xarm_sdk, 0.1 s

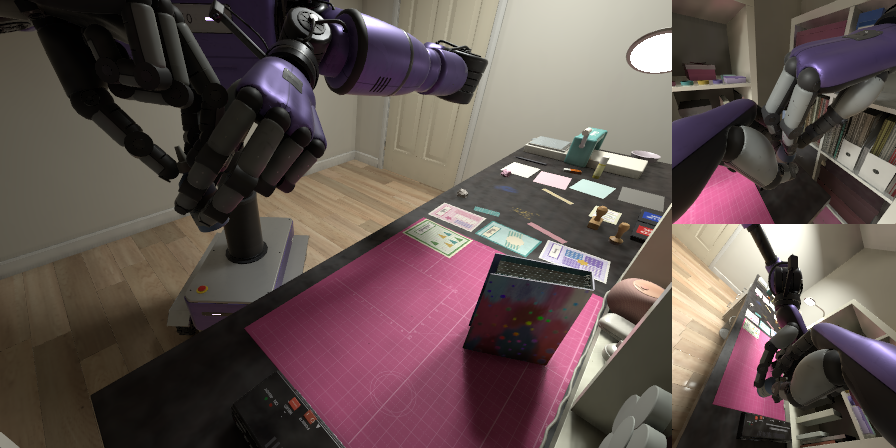R 859 263 349, 14 33 -93, -48 85 23, 8, tips 26 62 218, 42 94 219, 10 99 219, -17 76 98, -38 73 89. L 865 281 294, 44 -52 -73, -87 -43 -22, 34, tips 26 -51 217, 42 -109 219, 11 -114 220, -18 -75 98, -38 -74 89. Camera 1225 467 487, -84 -1 -54, -3 100 2
right.set_servo_cartesian([858.6, 262.7, 348.7, 166.2, 15.9, -154.3])
right.set_gripper_position(40)
right.move_thumb(26.3, 62.2, 217.7)
right.move_index(41.9, 93.9, 219.3)
right.move_middle(10.2, 99.0, 219.2)
right.move_ring(-17.4, 75.7, 97.9)
right.move_little(-38.5, 72.9, 88.6)
left.set_servo_cartesian([865.1, 280.9, 294.1, -163.0, -40.3, -74.8])
left.set_gripper_position(173)
left.move_thumb(26.5, -51.2, 217.5)
left.move_index(41.8, -109.1, 219.1)
left.move_middle(10.6, -114.2, 219.6)
left.move_ring(-17.8, -75.1, 98.2)
left.move_little(-38.5, -73.7, 89.2)

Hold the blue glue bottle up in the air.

right.set_servo_cartesian([858.6, 263.7, 348.4, 166.6, 15.9, -154.3])
right.set_gripper_position(0)
right.move_thumb(24.3, 71.2, 214.8)
right.move_index(40.9, 91.9, 218.3)
right.move_middle(10.2, 92.0, 216.2)
right.move_ring(-17.7, 76.1, 97.6)
right.move_little(-37.7, 72.8, 88.5)
left.set_servo_cartesian([864.4, 280.7, 294.4, -162.8, -40.3, -75.1])
left.set_gripper_position(98)
left.move_thumb(26.8, -73.2, 211.5)
left.move_index(39.5, -98.3, 215.5)
left.move_middle(10.0, -101.9, 215.3)
left.move_ring(-17.5, -75.1, 98.3)
left.move_little(-37.6, -73.6, 89.2)
